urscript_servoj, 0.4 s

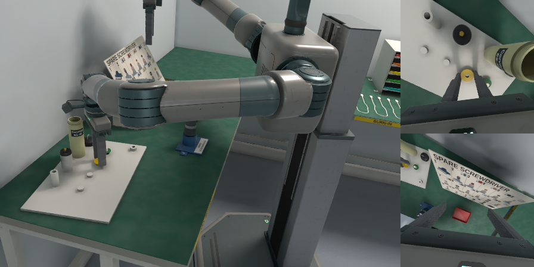R joints 117 60 -90 110 -69 107 -127, 507 -362 326, 0 0 -100, 0 -100 0, 128. L joints 92 21 -105 88 -88 76 -87, 644 73 30, 0 0 -100, 44 -90 0, 39. Torso joints 612. Camera 440 1066 701, -10 -87 -49, -99 7 8
servoj([2.0364, 1.0504, -1.5634, 1.9131, -1.2052, 1.8733, -2.2211]) # right
rq_move(0) # right
servoj([1.6034, 0.3639, -1.8317, 1.5395, -1.5318, 1.3180, -1.5163]) # left
rq_move(177) # left
set_torso([0.612])

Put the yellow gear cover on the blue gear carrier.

servoj([2.0400, 1.0497, -1.5621, 1.9106, -1.2024, 1.8769, -2.2216]) # right
servoj([1.6892, 0.3683, -1.8138, 1.6505, -1.4751, 1.3598, -1.4243]) # left
rq_move(185) # left
set_torso([0.610])
